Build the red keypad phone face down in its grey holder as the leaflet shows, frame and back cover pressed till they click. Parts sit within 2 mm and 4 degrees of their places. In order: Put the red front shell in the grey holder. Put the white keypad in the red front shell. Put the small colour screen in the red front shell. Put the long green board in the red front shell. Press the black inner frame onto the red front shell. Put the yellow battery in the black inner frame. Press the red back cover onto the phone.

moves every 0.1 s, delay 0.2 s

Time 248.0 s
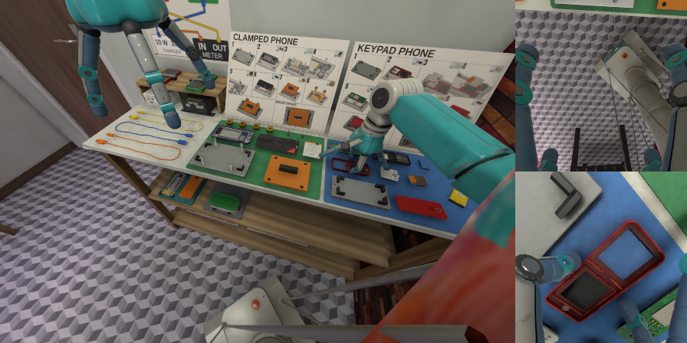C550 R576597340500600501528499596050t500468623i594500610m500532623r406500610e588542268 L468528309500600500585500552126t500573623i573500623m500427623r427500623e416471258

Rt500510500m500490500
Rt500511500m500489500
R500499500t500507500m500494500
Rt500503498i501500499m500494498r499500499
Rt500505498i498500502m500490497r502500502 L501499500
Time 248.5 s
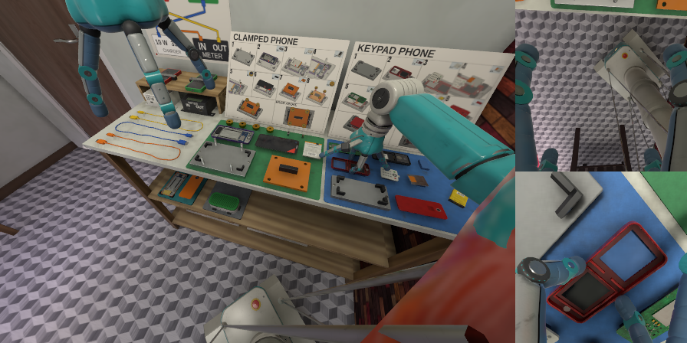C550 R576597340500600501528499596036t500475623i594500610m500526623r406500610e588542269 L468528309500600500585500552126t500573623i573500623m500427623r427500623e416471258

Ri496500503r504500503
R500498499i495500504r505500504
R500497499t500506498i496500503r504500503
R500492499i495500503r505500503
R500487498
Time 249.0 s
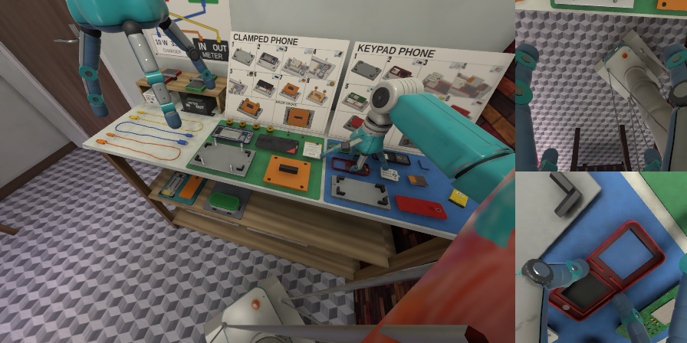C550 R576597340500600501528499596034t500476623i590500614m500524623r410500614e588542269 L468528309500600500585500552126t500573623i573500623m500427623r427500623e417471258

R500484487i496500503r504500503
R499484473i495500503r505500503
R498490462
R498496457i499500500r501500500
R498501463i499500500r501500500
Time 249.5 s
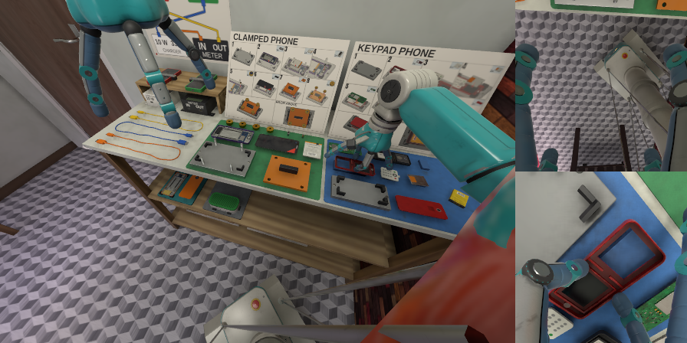C550 R575590333500600501528499596034t500476623i583500618m500524623r417500618e590542259 L468528309500600500585500552126t500573623i573500623m500427623r427500623e417471258

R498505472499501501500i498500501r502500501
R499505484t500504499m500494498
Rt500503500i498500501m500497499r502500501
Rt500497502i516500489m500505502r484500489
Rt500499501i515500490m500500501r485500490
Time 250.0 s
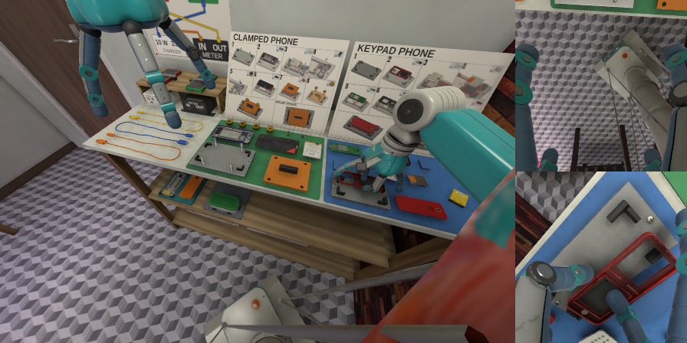C550 R574592318500600500529500596019t500483621i580500620m500515621r420500620e590542247 L468528309500600500585500552126t500573623i573500623m500427623r427500623e417471258

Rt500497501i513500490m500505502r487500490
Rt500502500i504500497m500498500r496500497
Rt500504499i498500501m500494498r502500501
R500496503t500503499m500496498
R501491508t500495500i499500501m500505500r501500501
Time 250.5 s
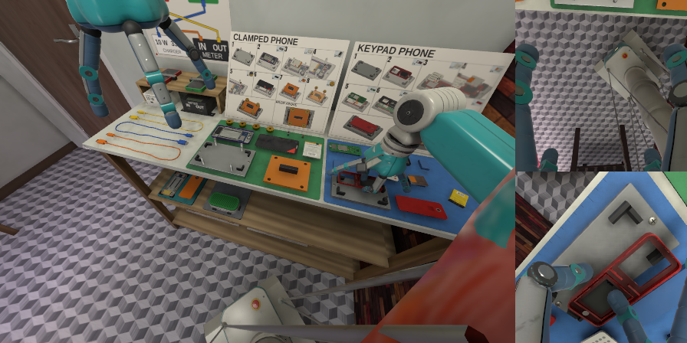C550 R574592318500600500529500596022t500482622i595500610m500517622r405500610e590542247 L468528309500600500585500552126t500573623i573500623m500427623r427500623e417471258

R501491512t500486501i503500498m500516502r497500498
R501495513t500485502i504500497m500518503r496500497
R501499509t500490501
hold
hold
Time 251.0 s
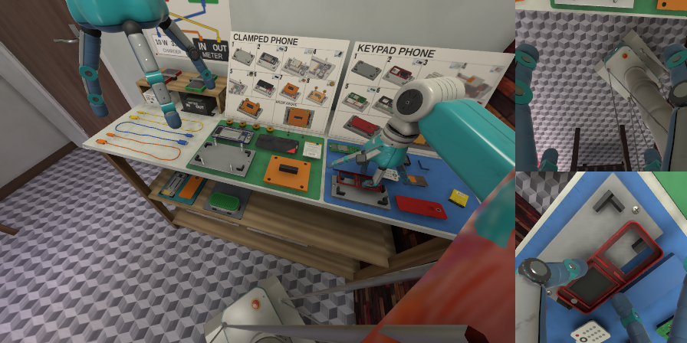C550 R575590323500600500529500596044t500471623i596500609m500528623r404500609e590542253 L468528309500600500585500552126t500573623i573500623m500427623r427500623e416471258

Rm500501500
hold
R500501500
R500505500500499499500
R500507500
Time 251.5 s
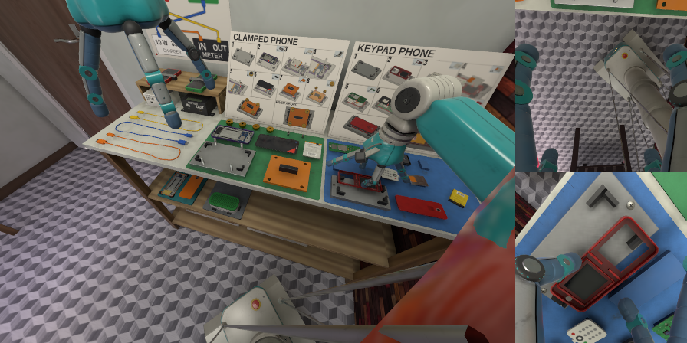C550 R575590324500600500529500596050t500468623i596500609m500532623r404500609e590542253 L468528309500600500585500552126t500573623i573500623m500427623r427500623e416471258

R500507500
R500505499
hold
hold
hold
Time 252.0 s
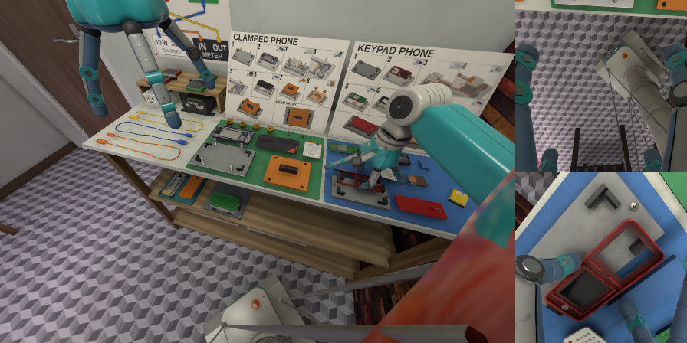C550 R575593324501600500528500596050t500468623i596500609m500532623r404500609e590542253 L468528309500600500585500552126t500573623i573500623m500427623r427500623e416471258

Rt500508500m500491500
Rt500512500m500487500
Rt500507500m500493500
Rt500502498i499500501m500494497r501500501
Rt500501498i496500503m500493496r504500503
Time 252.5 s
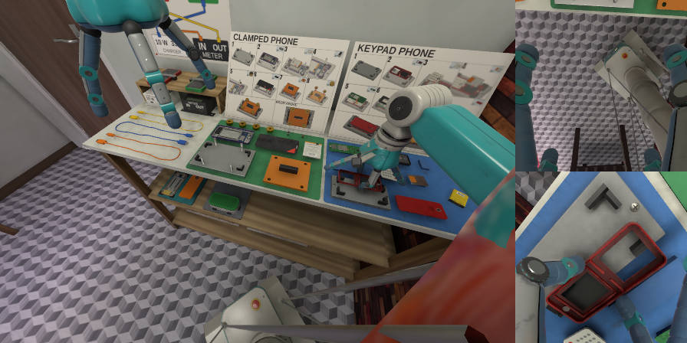C550 R575593324501600500528500596038t500475624i596500609m500527624r404500609e590542253 L468528309500600500585500552126t500573623i573500623m500427623r427500623e417471258

Ri494500505m500494497r506500505
R500498500i495500504m500496498r505500504
R500496499i495500504r505500504
R500493500i495500504r505500504
R500489500i494500504r506500504
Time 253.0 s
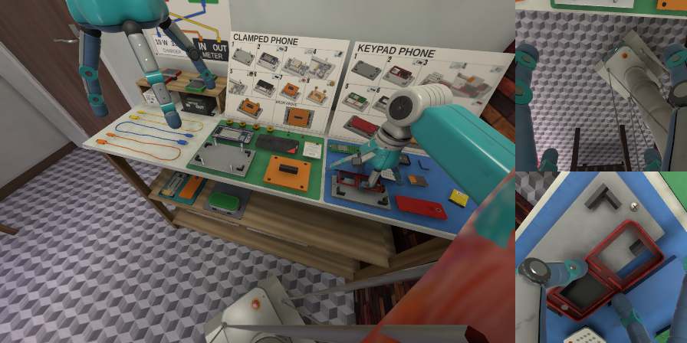C550 R575593324501600500528500596034t500475622i591500613m500523622r409500613e590542253 L468528309500600500585500552126t500573623i573500623m500427623r427500623e417471258

R500491494i497500502r503500502
R500501482
R500506480i498500501r502500501
R500503489
Ri498500501
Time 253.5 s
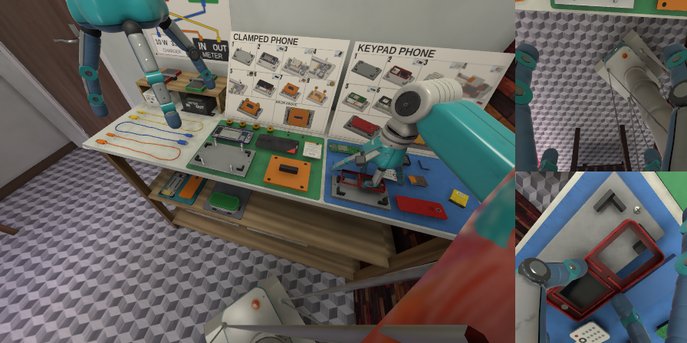C550 R575591319501600500528500596034t500475622i585500617m500523622r415500617e591542248 L468528309500600500585500552126t500573623i573500623m500427623r427500623e417471258

Ri497500501r503500501
Ri497500501
R501502500i497500502r503500501
R501508500499500500500i498500501r502500501
R500510500498499500500
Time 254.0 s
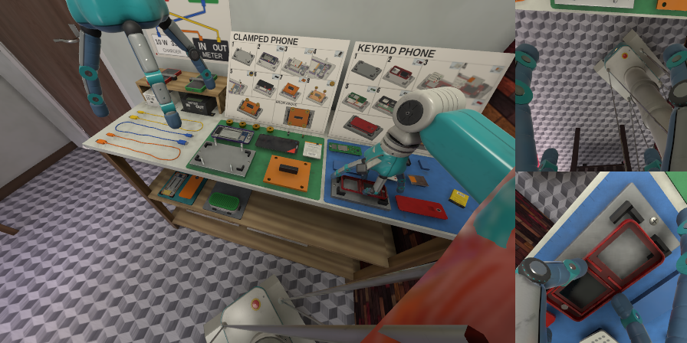C550 R575592318501600500528500596034t500475622i581500619m500523622r419500619e591542247 L468528309500600500585500552126t500573623i573500623m500427623r427500623e417471258

R500507500
R500503500
hold
hold
hold
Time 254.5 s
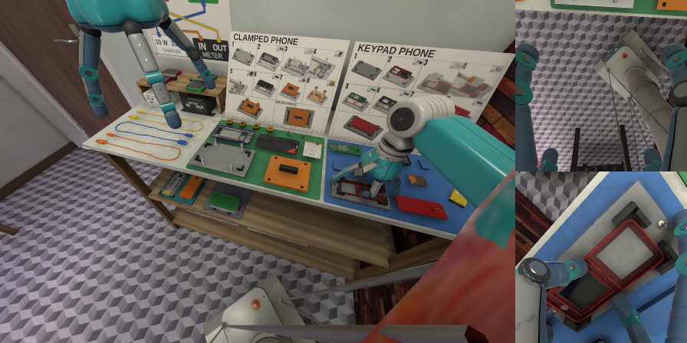C550 R575596318501600498527501596034t500475622i579500620m500523622r421500620e590542248 L468528309500600500585500552126t500573623i573500623m500427623r427500623e417471258

R500498500i502500499m500498499r499500499
R500495500t500499500i508500495m500501500r492500496
R500492499t500497500i514500491m500505501r488500493
R503489500t500496501m500507502r486500491
R514486506501502500500i508500494
R527486513501503500500i506500495r494500495
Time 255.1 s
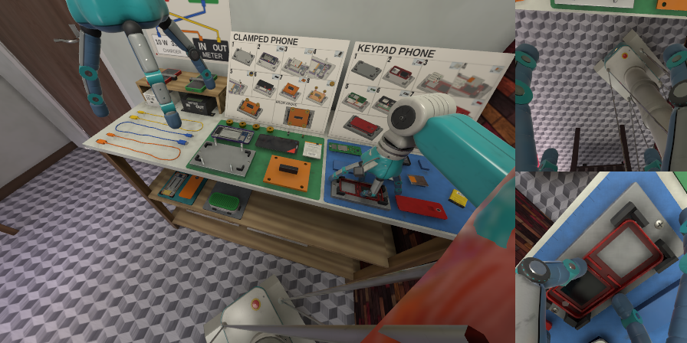C550 R575594318501600498527501596038t500473622i588500615m500525622r412500615e591542248 L468528309500600500585500552126t500573623i573500623m500427623r427500623e416471258

R535491518500504500500t500499500
R539496520500504500500r498500498
R540499519501504500500
R539502518501504500500
R532505515501504500500
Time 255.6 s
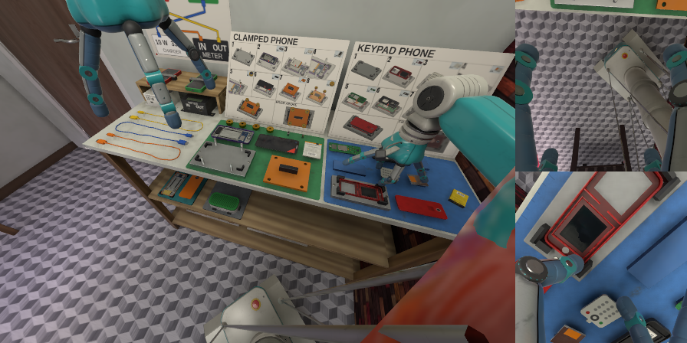C550 R591590326501600499533500594045t500470623i596500609m500530623r404500609e598540255 L468528309500600500585500552126t500573623i573500623m500427623r427500623e416471258

R522506511
R512504505500501500500
hold
hold
hold
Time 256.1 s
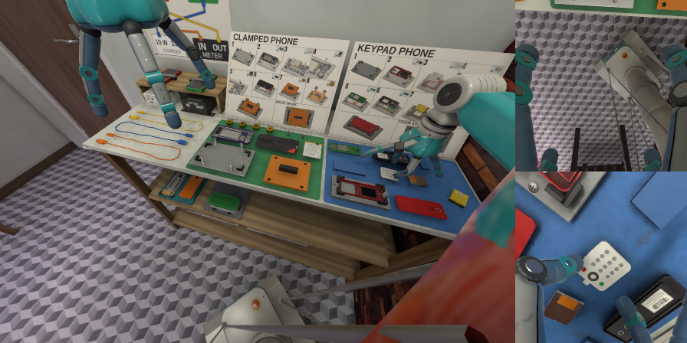C550 R604592333500600500538500593046t500470623i596500608m500530623r404500608e602538260 L468528309500600500585500552126t500573623i573500623m500427623r427500623e416471258

hold
R500507499
R500514499
R499512500
R500507500
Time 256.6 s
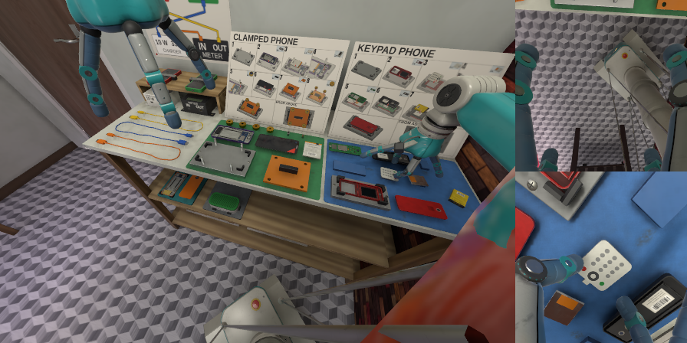C550 R604595332500600500538500593046t500470623i596500608m500530623r404500608e601538260 L468528309500600500585500552126t500573623i573500623m500427623r427500623e416471258

R500503500
hold
hold
hold
hold
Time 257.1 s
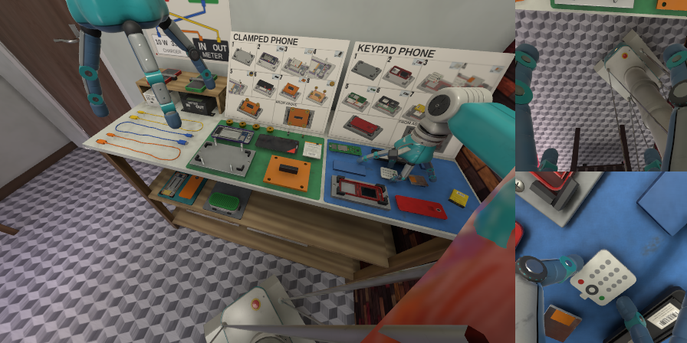C550 R603598333500600500538500593046t500470623i596500608m500530623r404500608e601539260 L468528309500600500585500552126t500573623i573500623m500427623r427500623e416471258

R501498500
hold
R500498499
hold
hold
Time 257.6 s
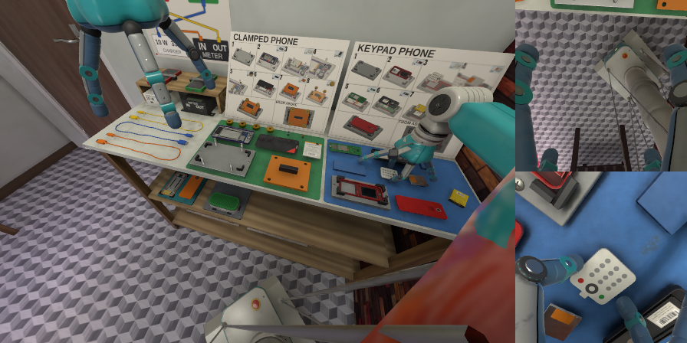C550 R604598333500600500538500593046t500470623i596500608m500530623r404500608e601539260 L468528309500600500585500552126t500573623i573500623m500427623r427500623e417471258

Rt500504500m500495500
Rt500512500m500488500
hold
Rt500503499i499500501m500494498r501500501
Rt500506497i497500503m500488495r505500504
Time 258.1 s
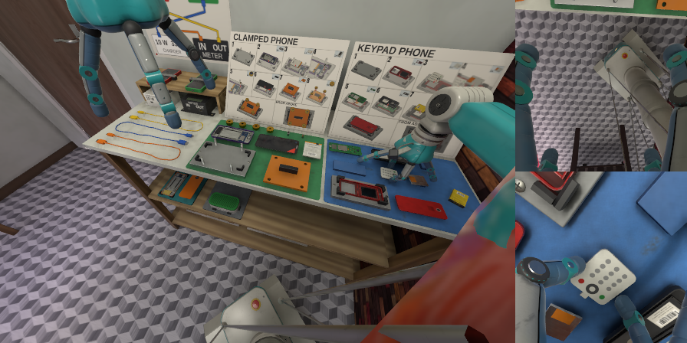C550 R603598333500600500538500593034t500477623i596500608m500524624r404500608e601538260 L468528309500600500585500552126t500573623i573500623m500427623r427500623e417471258

R501498500i495500504
R500495500i495500504r505500504
R500490500i495500504r505500504
R498487498i495500504r505500504
R484486493500499500500i494500504r506500504
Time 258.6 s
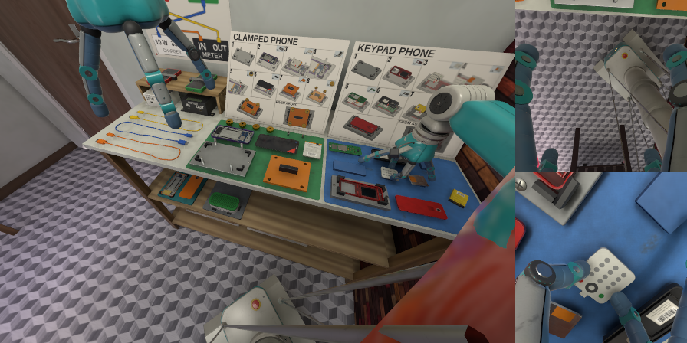C550 R603596333500600500538500593030t500478623i591500612m500522623r409500613e601538260 L468528309500600500585500552126t500573623i573500623m500427623r427500623e416471258

R467486487500497500500i494500504r506500504
R457490484500497500500i494500504r505500503
R453495483500497500500i494500503r505500503
R453499483500496500500
R455501483500496500500
